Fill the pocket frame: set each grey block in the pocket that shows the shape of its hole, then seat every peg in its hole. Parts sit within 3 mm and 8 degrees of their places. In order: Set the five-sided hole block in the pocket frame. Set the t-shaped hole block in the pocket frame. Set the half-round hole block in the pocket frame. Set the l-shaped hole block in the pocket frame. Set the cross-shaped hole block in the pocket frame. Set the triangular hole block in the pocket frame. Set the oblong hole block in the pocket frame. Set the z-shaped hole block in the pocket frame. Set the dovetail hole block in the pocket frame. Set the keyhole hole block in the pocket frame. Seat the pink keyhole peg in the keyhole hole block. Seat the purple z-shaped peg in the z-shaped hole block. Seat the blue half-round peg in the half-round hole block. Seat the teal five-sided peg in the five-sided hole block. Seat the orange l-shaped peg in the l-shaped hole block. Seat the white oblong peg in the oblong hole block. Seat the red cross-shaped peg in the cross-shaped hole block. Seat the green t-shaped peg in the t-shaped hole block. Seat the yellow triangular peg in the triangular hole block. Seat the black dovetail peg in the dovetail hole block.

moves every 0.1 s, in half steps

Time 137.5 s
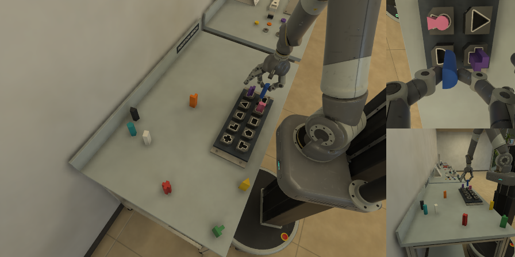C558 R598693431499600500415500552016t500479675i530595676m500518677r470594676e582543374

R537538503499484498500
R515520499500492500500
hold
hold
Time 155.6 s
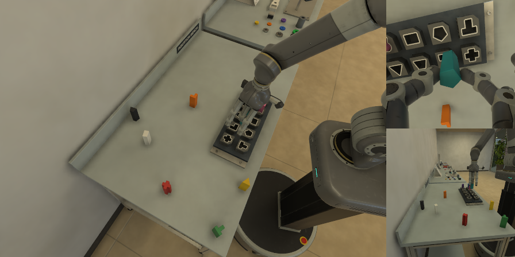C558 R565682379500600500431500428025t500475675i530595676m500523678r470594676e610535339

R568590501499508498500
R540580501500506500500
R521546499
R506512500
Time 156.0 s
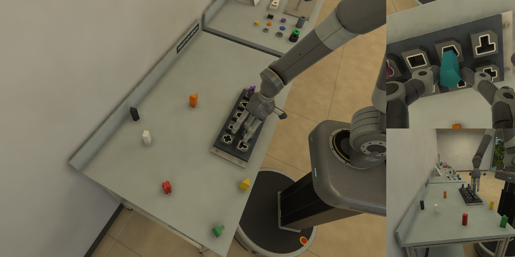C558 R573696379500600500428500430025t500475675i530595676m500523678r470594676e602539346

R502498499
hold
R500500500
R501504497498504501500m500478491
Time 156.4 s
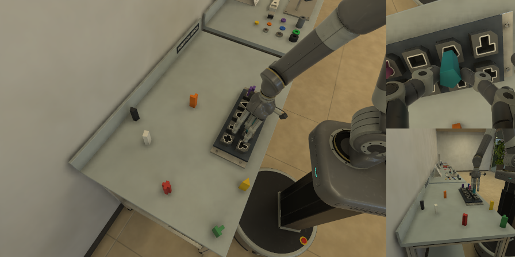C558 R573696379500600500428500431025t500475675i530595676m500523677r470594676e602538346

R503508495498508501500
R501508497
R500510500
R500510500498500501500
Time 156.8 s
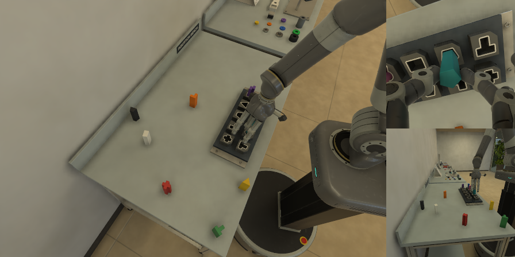C558 R573698378500600499426499433025t500475675i530595676m500523677r470594676e600539347

R500510500
R500512500
R502512499
R502510499
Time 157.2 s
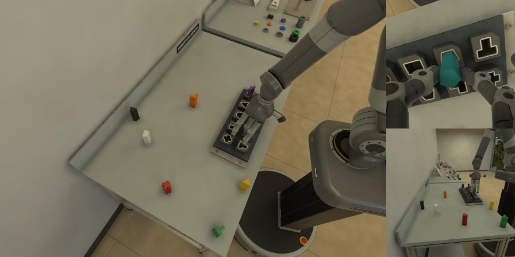C558 R573701378499600499426499433025t500475675i530595676m500523677r470594676e599541350

R500510500
R500510500
R500510500
R500510500
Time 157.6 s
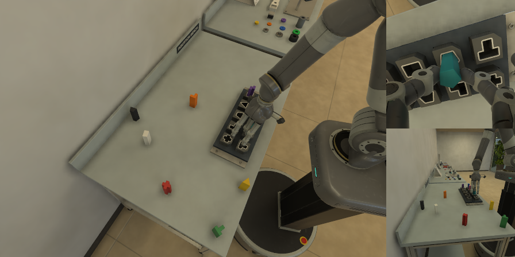C558 R573703378499600499426499433025t500475675i530595676m500523677r470594676e597542352

R500512500
R500512500
R500510500
R500510500
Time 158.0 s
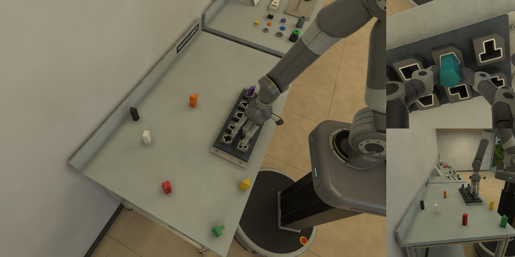C558 R573706378499600499426499433025t500475675i530595676m500523677r470594676e595543354

R502510499
R500506500
R500502500
R500500500
hold
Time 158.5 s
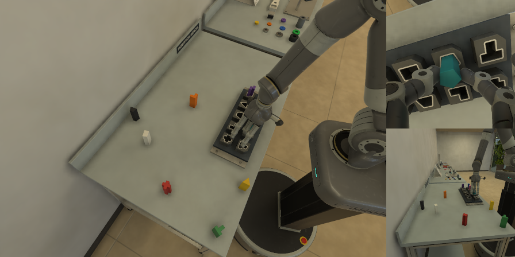C558 R573707379499600499426499433025t500475675i530595676m500523677r470594676e594544355

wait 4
Rt500507498m500488496
R500498500t500501500m500499500
Rt500498500m500501500
R500496500t500497500m500502500
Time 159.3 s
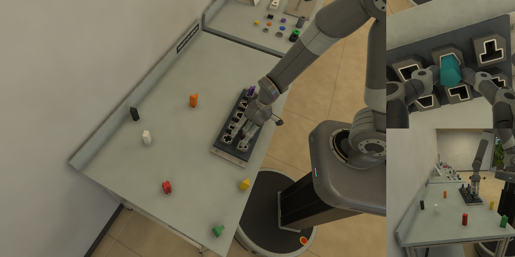C558 R573706378499600499426499433028t500473676i530595676m500525678r470594676e594544355

R500496500t500496500m500503500
R500494500t500494500i500508496m500506500r500509496
R500490500i500519490r500517491
R500484500i500520488r500520488
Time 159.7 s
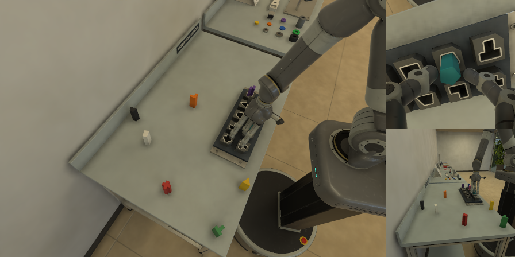C558 R573705378499600499426498433039t500468676i530608670m500530678r470605671e596543353

R500478500t500498500i500516489r500516490
R498470501i500511491r500515489
R489464510500506500500i500512490r500510492
R473464521500516500500r500507494
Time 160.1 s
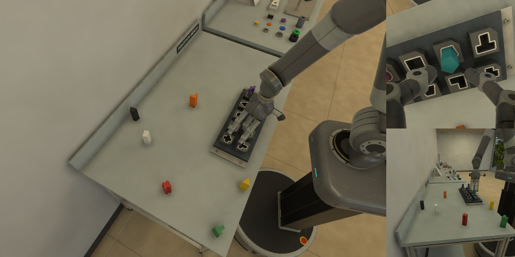C558 R572697380499600499424498436041t500467676i530620661m500531678r470622659e600540349

R446478541500530500500
R421494560501542497500
R407502570501546497500
R406502573500548500500
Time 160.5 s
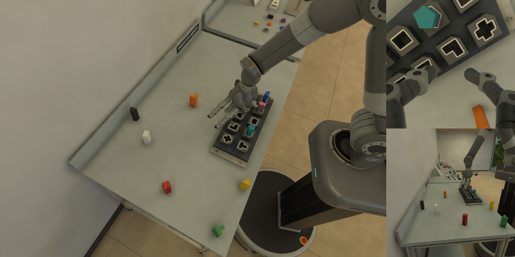C558 R554696393500600499407500463041t500467676i530623658m500531678r470625657e591544349

R408500572501550502500
R408502572503550501500e430550510
R405510571502548499500e428558511
R405514571501548502500e430564519
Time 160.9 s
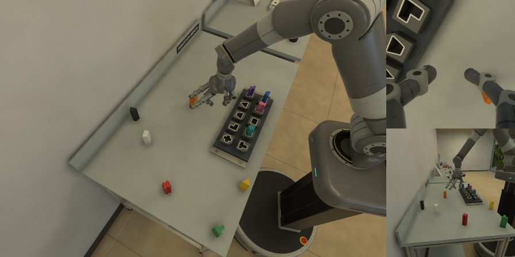C558 R533697409500600500400500501041t500467676i530623658m500531678r470625657e575556353

R408514572501550502500
R410514572501548502500
R414514564503544501500
R426512556503538501500
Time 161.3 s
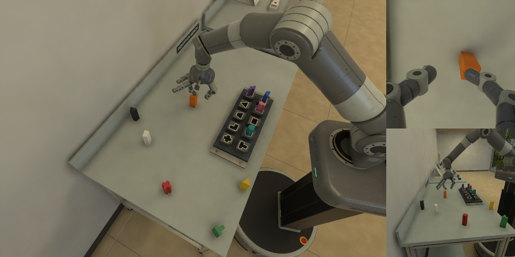C558 R514700424501600500407501536041t500467676i530623658m500531678r470625657e561572358

R448510540501528502500
R471506526501516504500
R488502514501508504500
hold
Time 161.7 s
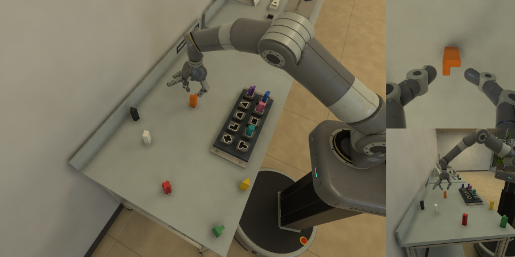C558 R508701429500600500412500547041t500467676i530623658m500531678r470625657e557581361

hold
hold
R499512496502496499500
R496526495
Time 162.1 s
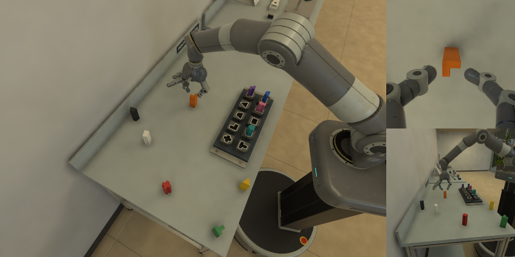C558 R508703428500600500411500545041t500467676i530623658m500531678r470625657e557581361

R495538497500496500500
R497540499
R500532500
R500522500
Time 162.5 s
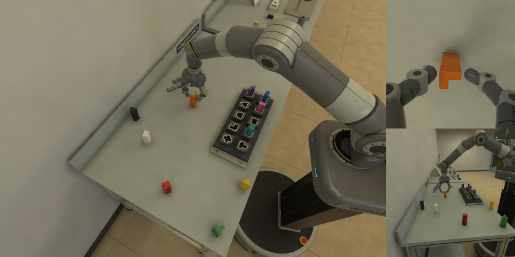C558 R507711428500600500410500544041t500467676i530623658m500531678r470625657e555585362

R501512497
R500504500
hold
hold
Rt500504500m500496500
